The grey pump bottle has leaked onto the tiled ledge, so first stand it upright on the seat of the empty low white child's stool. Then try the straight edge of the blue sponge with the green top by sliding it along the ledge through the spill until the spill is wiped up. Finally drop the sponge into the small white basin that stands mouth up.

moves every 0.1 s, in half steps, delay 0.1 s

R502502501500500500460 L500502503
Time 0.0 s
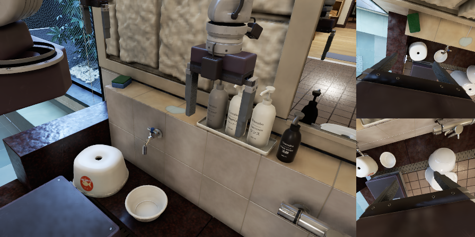C530 R521564357500600500577500436110e480449353 L422550496500600500577500436110e391454451

R503500515501502498460
R508500538505504497460
R514500564509504492467
R520498585512506489500
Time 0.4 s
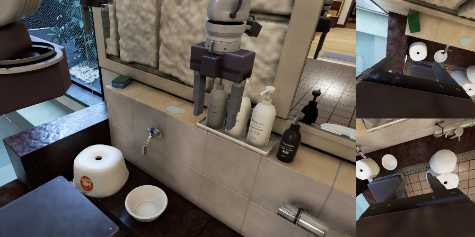C530 R522564364503600504576500435065e479449356 L422550496500600500577500436110e391454451

R520496600514508486500
R523496610517508486500 L502502501
R524496614517508486500
R526496616518510484500
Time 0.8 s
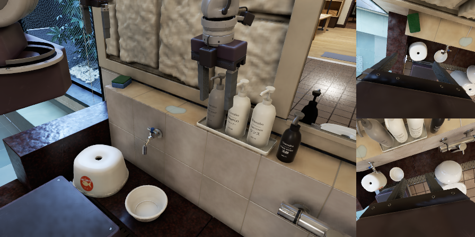C530 R526563382512599512572500431060e478449362 L422550496500600500577500436110e391454451

R528496617517510483500
R526496616517510483500
R525496617517508483500
R522498617518506481500
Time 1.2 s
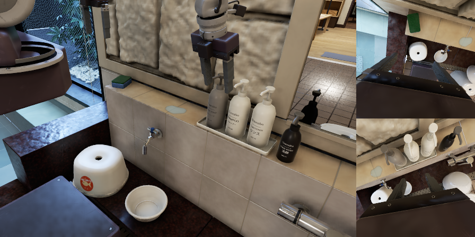C530 R531562406525594522567499426060e477451371 L422550496500600500577500436110e391454451

R518500609518506481500
R513500597517504483500
R509500580513502485500
R505502559510500488500
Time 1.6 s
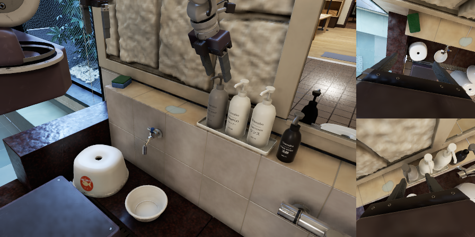C530 R534562426537588531564500423060e476455380 L422550496500600500577500436110e391454451

R502500538506500492500
R500500521
hold
hold
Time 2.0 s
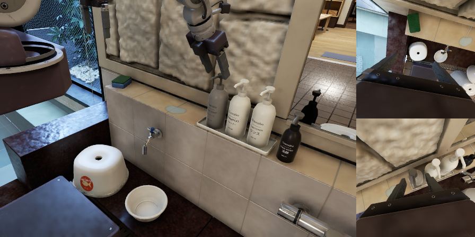C530 R534562432541585534564500423060e475457383 L422550496500600500577500436110e391454451

hold
hold
R508516512
R517534520
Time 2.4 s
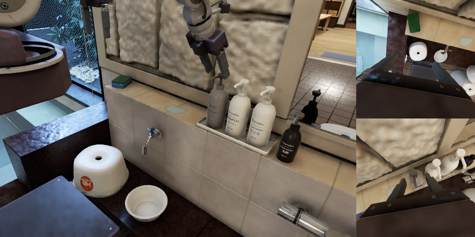C530 R535562432541584534564500423060e475457383 L422550496500600500577500436110e391454451

R524548528
R527552530
R522546526500498500500
R516536521
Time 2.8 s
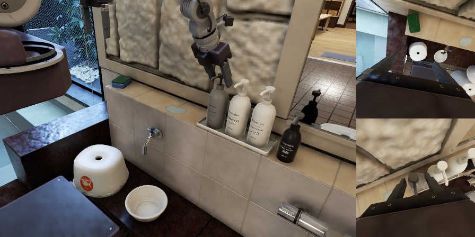C530 R539572437541585534564500424060e480466387 L422550496500600500577500436110e391454451

R510520513
R504508508
hold
hold
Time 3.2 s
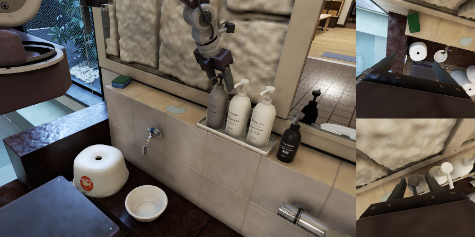C530 R541576438541585535565500424060e482471389 L422550496500600500577500436110e391454451

hold
hold
R501502506500500500460
R501502506500500500460
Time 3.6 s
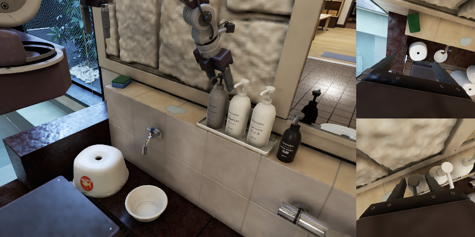C530 R541576438541585535565500424060e482471389 L422550496500600500577500436110e391454451

R502502504500500500460
R502502504500500500467
hold
hold
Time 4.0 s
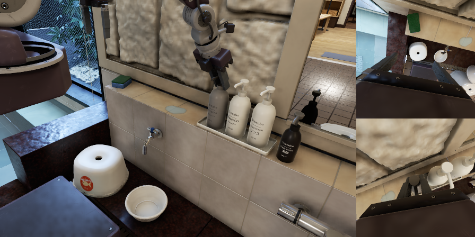C530 R541576438541585535565500424026e482471389 L422550496500600500577500436110e391454451

hold
hold
hold
hold
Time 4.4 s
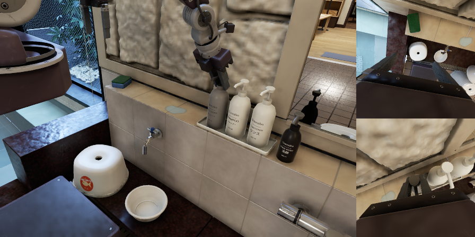C530 R541576438541585535565500424025e482471389 L422550496500600500577500436110e391454451

R499490504
R497472503499500502500
R492454504
R480446502
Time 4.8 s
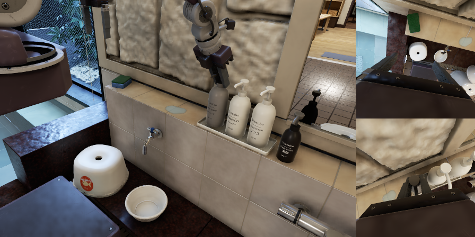C530 R540572438540585535565501424025e481469388 L422550496500600500577500436110e391454451

R477456502
hold
R497496503
hold
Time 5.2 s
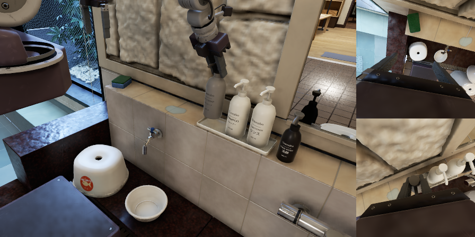C530 R537565438540585534565500424025e477462387 L422550496500600500577500436110e391454451

hold
hold
hold
hold
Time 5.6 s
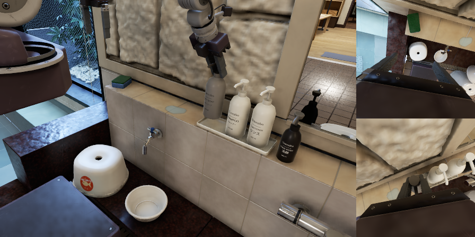C530 R537565438540585534565500424025e477462387 L422550496500600500577500436110e391454451

R502504504
hold
hold
hold
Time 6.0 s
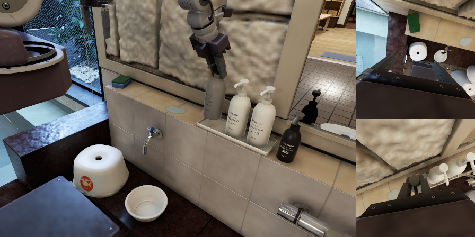C530 R537565438540585534565500424025e477462387 L422550496500600500577500436110e391454451

R480498512500494500500
R455496522500488500500
R427498531500484500500
R411502535500480500500
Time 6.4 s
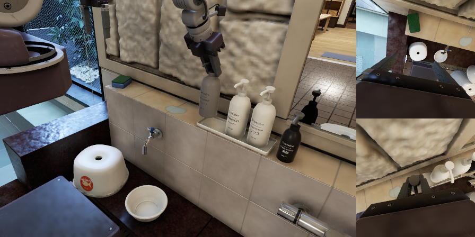C530 R529565442538585537570500429025e474460388 L422550496500600500577500436110e391454451

R398504538500478500500
R390506538499476502500
R385508537499474502500
R384508539500474500500
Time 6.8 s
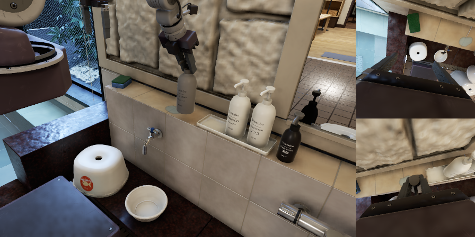C530 R509566448532585542580500439025e467457391 L422550496500600500577500436110e391454451

R385510537500474500500
R387510539499472502500
R385510537499472502500
R387510536499472502500
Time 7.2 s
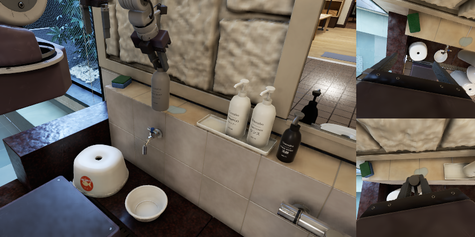C530 R485568456524585547590500456025e458455396 L422550496500600500577500436110e391454451

R388514531500470500500
R386518530502470501500
R386524527500470503500
R387528523499470502500
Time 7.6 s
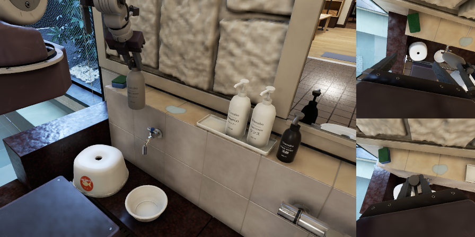C530 R458571463512585552597500478025e445457402 L422550496500600500577500436110e391454451

R388532521500472500500
R389536517500472500500
R390542513499472502500
R394544511499474502500
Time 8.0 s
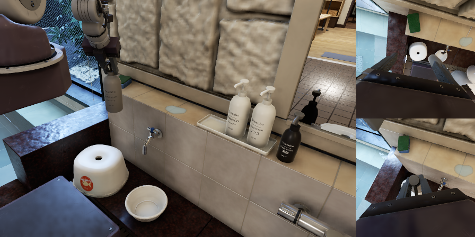C530 R435579466502585553600500497025e434463408 L422550496500600500577500436110e391454451

R405544507499476502500
R422540503500480500500
R442532501500486500500
R460522501500490500500
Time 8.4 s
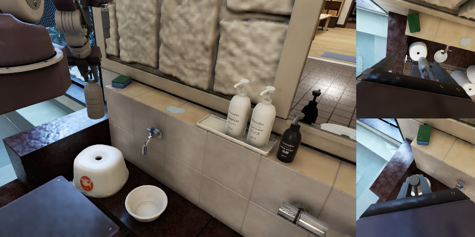C530 R418587467495585553599499511025e425470411 L422550496500600500577500436110e391454451

R482512500499494502500
R496504502
hold
hold
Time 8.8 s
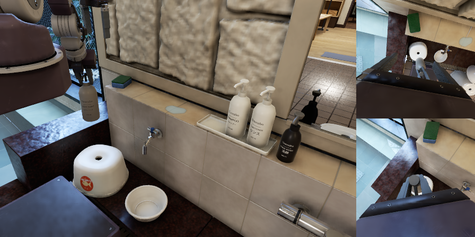C530 R415589467493585552599500514025e424471412 L422550496500600500577500436110e391454451

hold
hold
R503500500
R504500498
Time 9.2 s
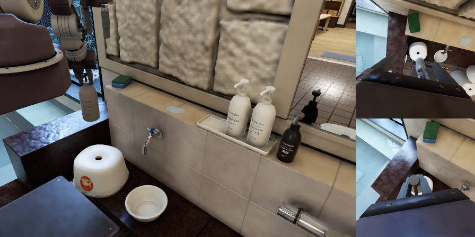C530 R415589467493585552599500514025e424471412 L422550496500600500577500436110e391454451

hold
hold
hold
R502502501 L502506501
